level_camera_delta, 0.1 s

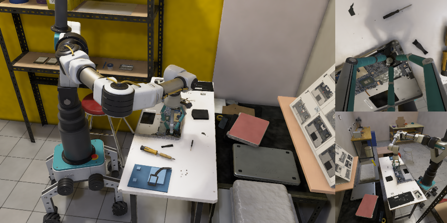R 54 892 1084, 0 100 0, -90 0 -44, 29, tips 0 -21 199, 18 10 199, -18 10 199. Camera 1668, 2 59 81, 100 -4 0

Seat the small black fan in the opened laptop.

R500494500500500500501t500500500i500500500m500500500
